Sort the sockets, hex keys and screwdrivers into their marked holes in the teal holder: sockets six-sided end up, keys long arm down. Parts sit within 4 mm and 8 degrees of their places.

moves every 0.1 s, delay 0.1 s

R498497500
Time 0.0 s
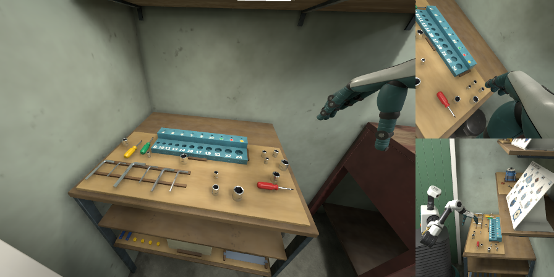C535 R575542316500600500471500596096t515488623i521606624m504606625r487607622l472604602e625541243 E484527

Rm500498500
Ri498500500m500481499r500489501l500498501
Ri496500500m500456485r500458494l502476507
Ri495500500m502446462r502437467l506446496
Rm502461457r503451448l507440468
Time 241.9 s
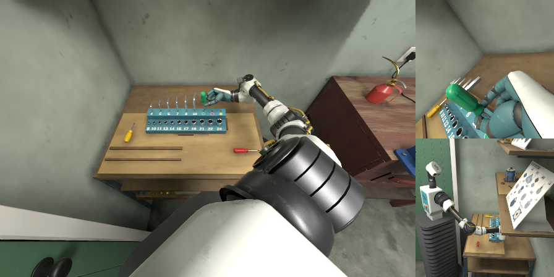C556 R496638393418532452449500586005t515533624i516561625m507544567r490542560l478541554e566599321 E457555

R499486498499500501500
R500490498t501504499
R500499499499500501500i500497499
Rt501502500
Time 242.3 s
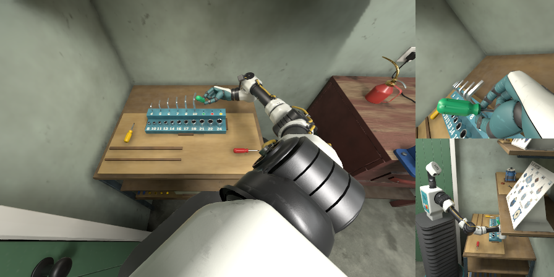C556 R496635393418531452449501586002t514535623i516560625m507544567r490542560l478541554e568598321 E457555

R499500499499500500500
Rt500501500i500498500
Rt500501501i500500501m499500508r500498507l501498506
Rt500501501
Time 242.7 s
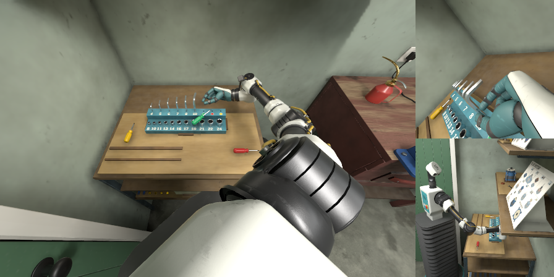C556 R496635393418530451449502586000t515537623i516557624m507543569r490541561l479540556e567598321 E457555

Rt500502501i500499501r500499505l500499504
Rt500504501i500497501
Rt500504500i500496500
Rt500504500i501494500
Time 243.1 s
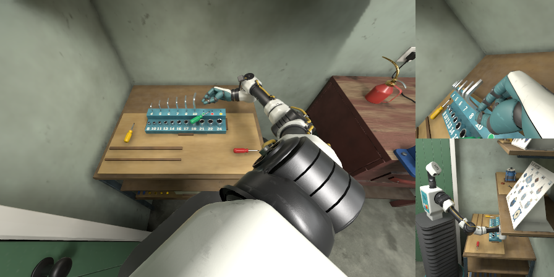C556 R496635393418530451449502586000t515540625i516555626m506544574r490540566l479539560e567598321 E457555

R499495498501500499500t500501500i501497500
R499485497503500497500t500495500i500503501
R498477496504499493500t500487500i499513501
R496476495507498489500t500484499i498519500
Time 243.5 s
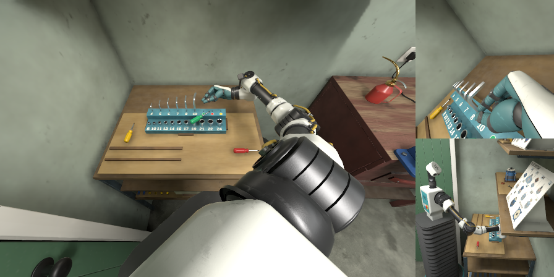C556 R496632392419534452449501586000t515538625i517555626m506544574r490540566l479539560e569597320 E457555

R494478493509498486500i499513498
R493482492510498485500
R493485492510498484500i500501499
R493487493511498484500
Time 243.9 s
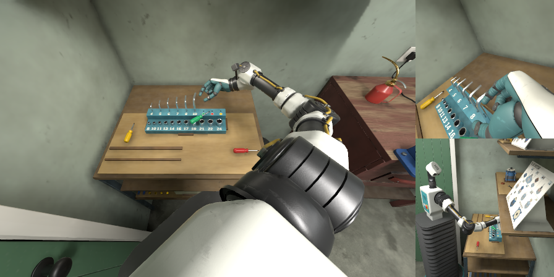C556 R494625390430555455447501585018t515524624i515570625m506544574r490540566l479539560e577588320 E457555

R493489493511498484500
R493491492510498484500
R493493492510498484500
R493493492511498483500
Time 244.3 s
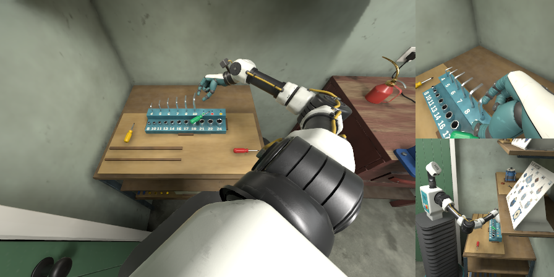C556 R492622387449579465444500583019t515524624i516570625m506544574r490540566l479539560e581583320 E457555

R493494492511498483500
R492495492510497484500
R492497493510497484500
R492498493511498484500
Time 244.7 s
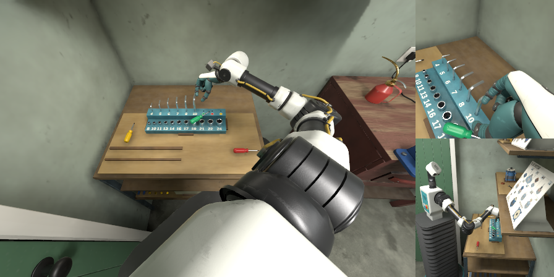C556 R491621385468591475441501581019t515524624i516570625m506544574r490540566l479539560e578588320 E457555

R492499492511498483500
R492499492511498483500
R492500492511498483500
R493502492511498483500
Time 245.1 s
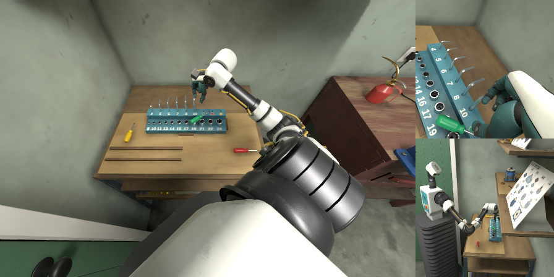C556 R489621383491599490440502580019t515524624i516570625m506544574r490540566l479539560e564603318 E457555

R493503492510497483500
R493505492510497483500
R492507492511497483500
R493509491511498483500
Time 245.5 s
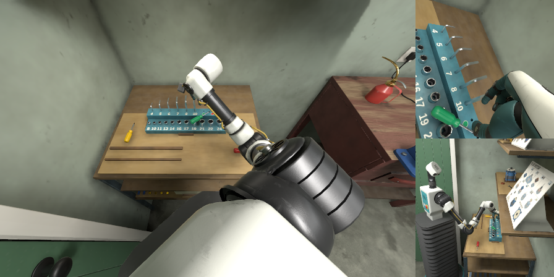C556 R487623381514599506438504578019t515524624i516570625m506544574r490540566l479539560e542618312 E457555

R493511491511498483500
R493515492510498483500
R494519492510498484500
R496525493509498486500
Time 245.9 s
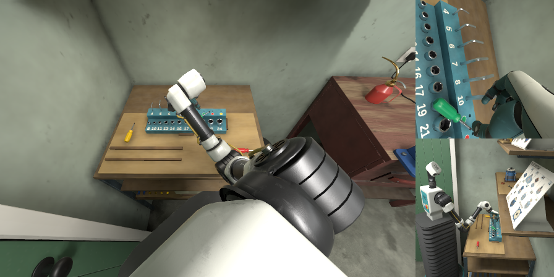C556 R485629378536591521437507577019t515524624i516570625m506544574r490540566l479539560e522627300 E457555

R497528494507498489500
R499523496
R500515497
R500506499
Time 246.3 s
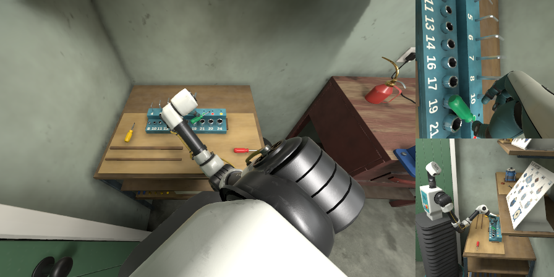C556 R485639377547584529437509577019t515524624i516570625m506544574r490540566l479539560e517631288 E457555

hold
hold
R500504497
R500510497
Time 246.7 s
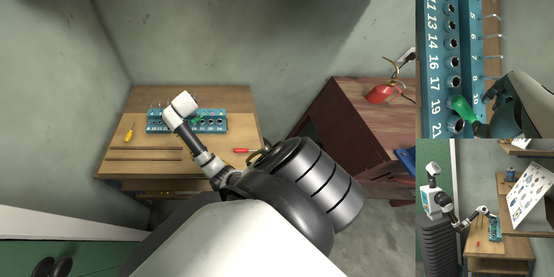C556 R485641377546584529436509577019t515524624i516570625m506544574r490540566l479539560e517631287 E457555

R500513497
R500512497
R501511497
R501509498
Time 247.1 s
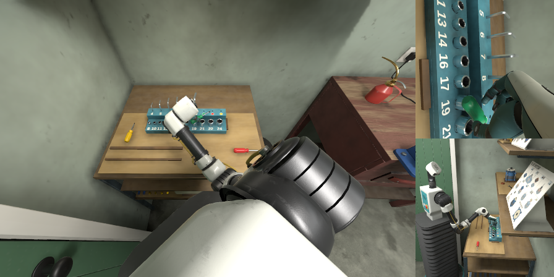C556 R485647376546584529436509577019t515524624i516570625m506544574r490540566l479539560e519632285 E457555

R500504499
hold
hold
Rt500505500i500497500
hold
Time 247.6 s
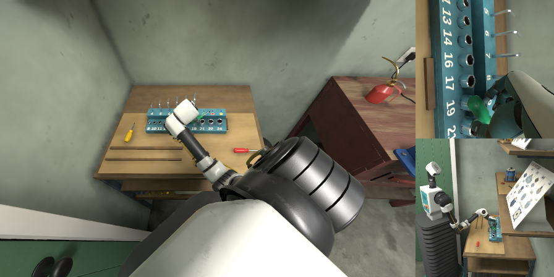C556 R485649376546584529436509577019t515524624i516570625m506544574r490540566l479539560e520633284 E457555

Ri500497500
Rt500503500i500497500
Rt500503500i500497500
Rt500503500i500496500
Rt500502499i500498499
Rt500506498i500494498m500500498r500500498l500501498
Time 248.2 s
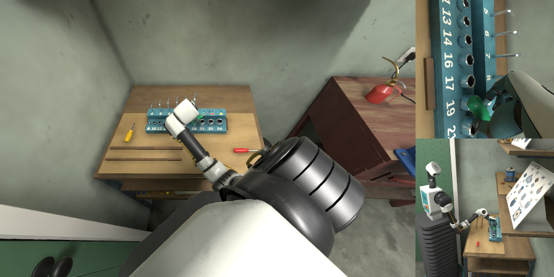C556 R485648376546584529436509577011t515529624i516567625m506544574r490540566l479539560e520633284 E457555

Rt501510497i501490497m500500497r500500497l501500497
R500499499m500500497r500500497l501501497
Rm500500497r500500497l501501497
Rm500500497r500500497
